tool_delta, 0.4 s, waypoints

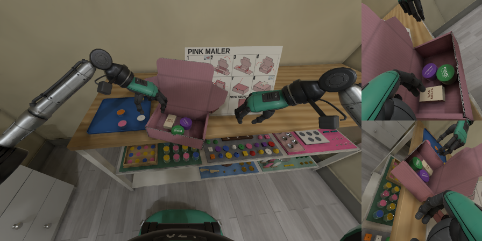R 247 333 295, 5 98 20, -97 0 25, 31, tips 15 24 124, 24 70 126, 7 70 126, -10 40 66, -22 39 60. L -113 332 348, 0 100 1, -98 0 -20, 64, tips 15 -7 124, 24 -86 125, 6 -86 126, -10 -40 66, -21 -39 59. Base. Head 0 41. Camera 440, 0 75 66, 100 0 0

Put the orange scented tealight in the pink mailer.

R500500500500500500501t500500500i500501500m500500500r500500499l500500499 L443580500500499449499t500498500i500501500m500502500r500500500l500500500 B500500500 E499500
